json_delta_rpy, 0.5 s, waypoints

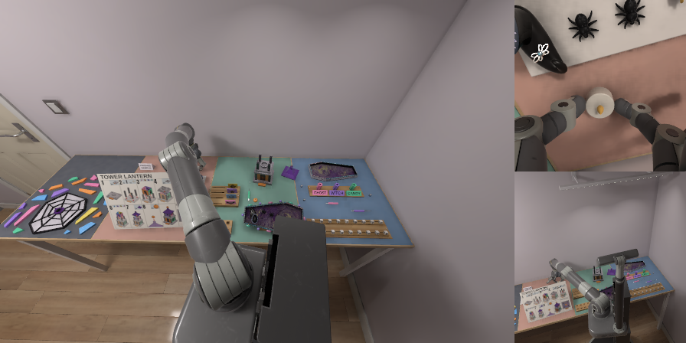R 518 -606 29, 4 -1 -100, 99 -12 4, 34, tips 0 -30 176, 30 121 160, 0 27 178, -30 119 162. Base. Head -78 48. Camera -43 79 859, 14 -65 -74, -98 -21 0

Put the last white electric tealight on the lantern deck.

{"arm": {"position": {"x": -5.2, "y": -0.3, "z": 25.0}, "rotation": {"roll": 0.0, "pitch": 0.0, "yaw": -1.0}, "grip": 0.10, "thumb": {"thumb_x": 0.0, "thumb_y": 10.5, "thumb_z": -3.3}, "index": {"index_x": 0.0, "index_y": -8.9, "index_z": 6.6}, "middle": {"middle_x": 0.0, "middle_y": -15.7, "middle_z": -5.3}, "ring": {"ring_x": 0.0, "ring_y": -6.5, "ring_z": 5.6}}}
